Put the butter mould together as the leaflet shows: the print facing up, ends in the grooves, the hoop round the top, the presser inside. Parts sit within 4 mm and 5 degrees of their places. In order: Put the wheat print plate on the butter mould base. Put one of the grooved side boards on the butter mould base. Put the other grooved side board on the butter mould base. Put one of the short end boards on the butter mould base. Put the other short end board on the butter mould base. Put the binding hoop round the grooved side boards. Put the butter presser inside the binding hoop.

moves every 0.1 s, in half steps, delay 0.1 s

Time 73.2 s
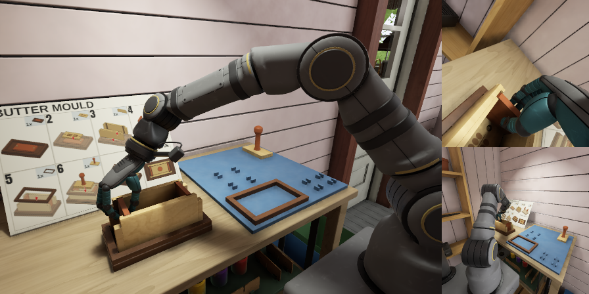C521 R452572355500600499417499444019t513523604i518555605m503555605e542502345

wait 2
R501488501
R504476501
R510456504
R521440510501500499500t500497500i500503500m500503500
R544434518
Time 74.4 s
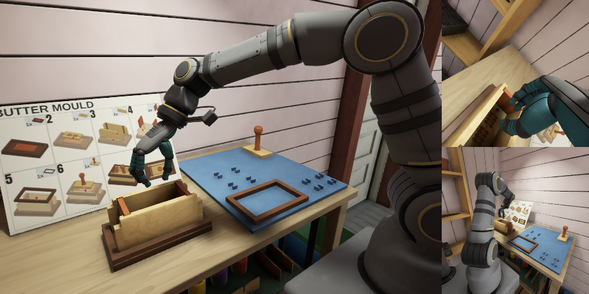C521 R471556362502600502417503445025t512520604i518558605m503558605e556492343

R610512545504500493500
R609524544504500493500
R603540541504500493500
R599554539503500494500
R593564537503500494500
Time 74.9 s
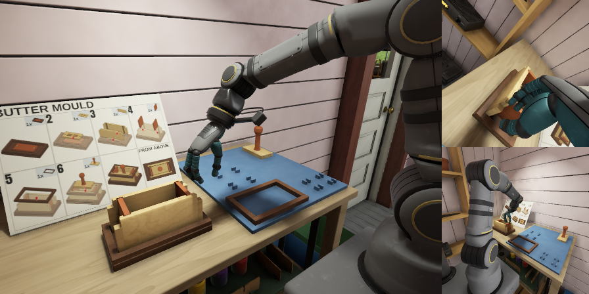C521 R496561372506600505417508445025t512520604i518558605m503558605e570487340

R588570537503500494500
R572568530
R557564522501500496500
R534546514
R517528508
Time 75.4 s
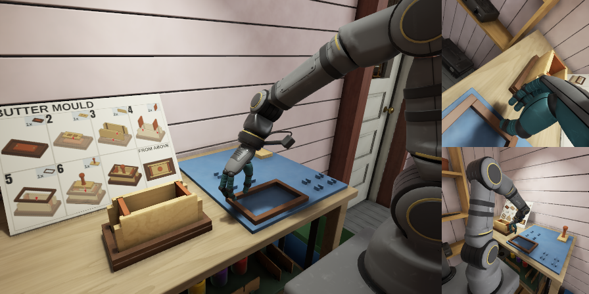C521 R514577379509599506417511445025t512520604i518558605m503558605e573487341

R504512504
hold
hold
R500500500
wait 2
R500508500
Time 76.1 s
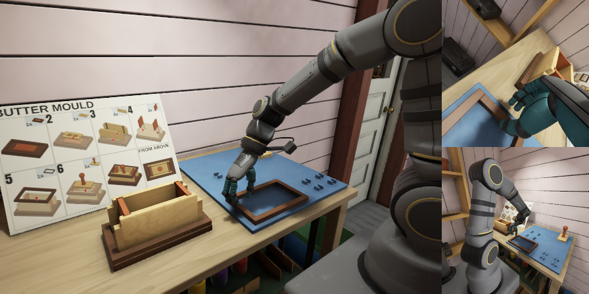C521 R515579379510599507417512445025t512520604i518558605m503558605e571487342

R499520501
R499530501
R500534500
R500528500e482506504
R501518501
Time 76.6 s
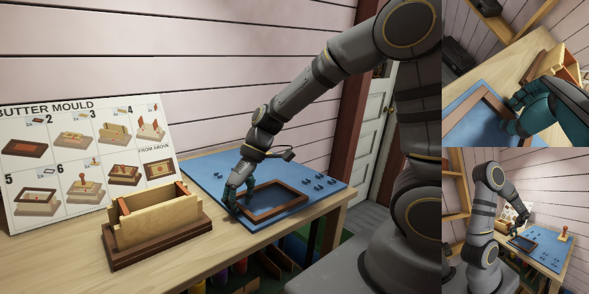C521 R515585379510599507417512445025t512520604i518558605m503558605e569488344

hold
R501502501
hold
Rt500505500i500495500m500495500
hold
Ri500495500m500495500
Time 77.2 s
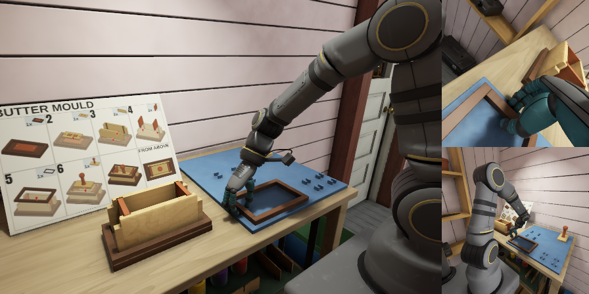C521 R515586379510599507417512445021t513523604i518556605m503556605e567488344

Rt500504500i500495500m500495500
Ri500495500m500495500
Rt500504500i500495500m500495500
Rt500501500i500499500m500499500
Rt501507498i500496498m500498498
Rt501512496i499493497m500497498
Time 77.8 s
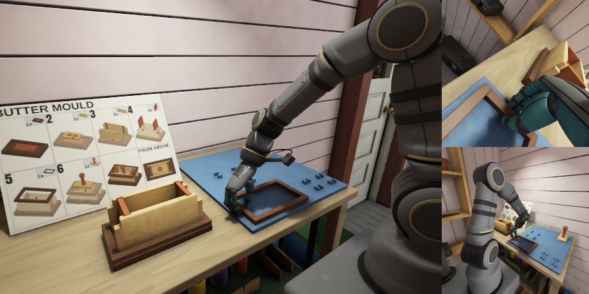C521 R515586379510599507417512445011t513526605i518550606m503550606e567488344

Rt502515495i499491497m500495498
Rt501514495
Ri500490497m501494498
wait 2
R500490503
R499478501
R492456497
R482438493501500499500
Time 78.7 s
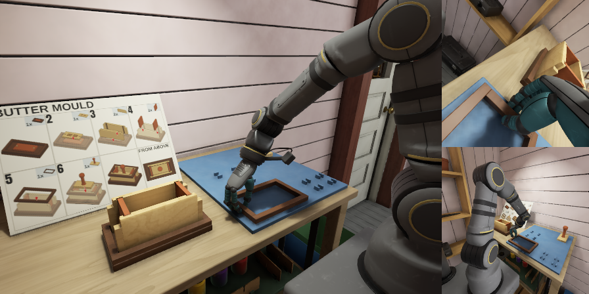C521 R514585379510599506417512445010t513527604i518549605m504549605e568488344

R462422485501500496500
R442416476501500496500
R424420469501500496500
R414428465504500496500
R405442462503500494500
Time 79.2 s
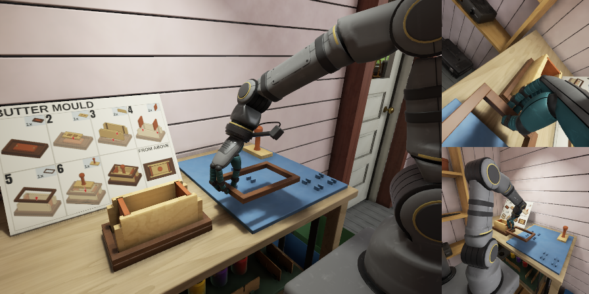C521 R504568375512599508417514445010t513527604i518548605m504549605e571487340

R399456459503500494500
R395474458503500494500t502515495i499492497
R392488455504500496500
R391496454504500496500
R390500455504500496500
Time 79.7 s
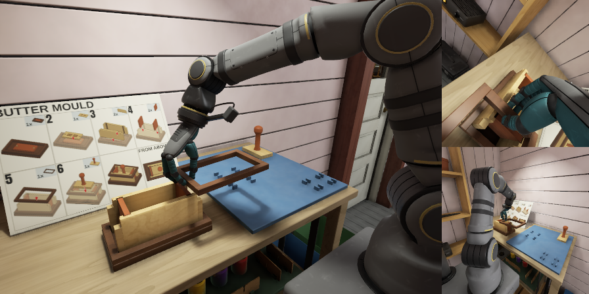C521 R481559365517598511418520446010t513527604i518549605m504549605e559490341

R391502456504500496500
R392504458504500496500
R402514459504500496500
R415524466503500497500
R441526478503500497500
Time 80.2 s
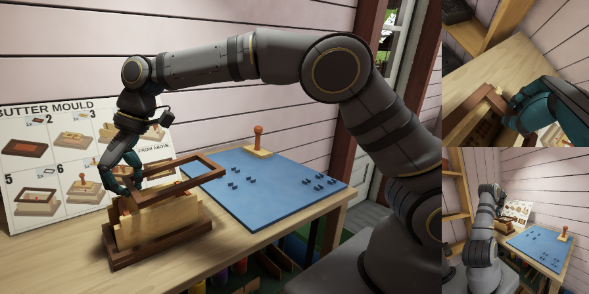C521 R455559354522597514419526447010t513527604i518549605m504549605e539503341

R465520487
R484512496
hold
R501500501
hold
